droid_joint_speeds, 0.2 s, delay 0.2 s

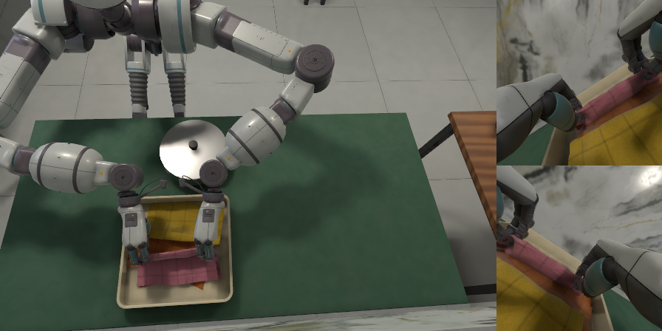R joints 119 25 -94 105 15 -76 89, 854 86 856, 49 4 -87, 87 7 49, 0, tips 22 51 152, 28 69 154, 6 64 152. L joints -44 119 64 114 14 -47 92, 848 271 855, 49 -3 -87, -87 5 -49, 0, tips 23 -53 151, 28 -71 155, 6 -65 153. Torso joints 288. Base. Camera 1017 345 1850, -42 7 -90, 4 100 5

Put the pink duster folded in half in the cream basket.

[0.00, 0.00, 0.00, 0.01, 0.00, 0.00, 0.00, 1.00, 0.000, 0.000, 0.000, 0.000, 0.000, 0.000, 0.000, 0.000, 0.000, 0.00, 0.00, 0.00, 0.00, 0.00, 0.00, 0.00, 1.00, 0.000, 0.000, 0.000, 0.000, 0.000, 0.000, 0.000, 0.000, 0.000, 0.000, 0.000, 0.000, 0.00]
